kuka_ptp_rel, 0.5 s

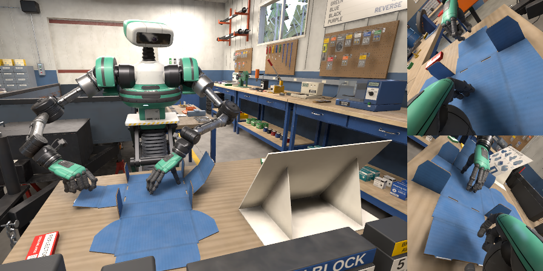R joints 34 57 -42 84 106 -59 -71, 478 -259 829, 5 15 -99, 32 94 15, 31, tips 16 15 110, 16 78 109, 6 44 74, -10 40 66, -22 39 60. L joints 48 36 -65 92 72 -52 -31, 465 28 814, 1 -3 -100, -29 96 -3, 96, tips 15 13 123, 21 -106 124, 4 -105 124, -12 -107 122, -28 -103 103. Torso joints 294. Base. Camera 1259 -1 1252, -93 22 -29, 23 97 0

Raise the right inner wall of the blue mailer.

R: PTP_REL {A1 -0.27, A2 -0.97, A3 -0.03, A4 -1.90, A5 0.30, A6 -0.30, A7 -1.48}
R: GRIP(29.1)
R: SET_thumb({thumb_x -0.1, thumb_y -0.5, thumb_z -3.0})
R: SET_index({index_x -0.5, index_y 2.0, index_z -1.6})
R: SET_middle({middle_x 0.0, middle_y 0.0, middle_z 1.1})
R: SET_ring({ring_x -0.4, ring_y -0.1, ring_z -0.1})
R: SET_little({little_x 0.5, little_y 0.0, little_z 1.3})
L: PTP_REL {A1 0.04, A2 -0.12, A3 -0.03, A4 -0.12, A5 -0.03, A6 -0.01, A7 0.01}
L: SET_middle({middle_x 0.1, middle_y -0.8, middle_z 1.0})
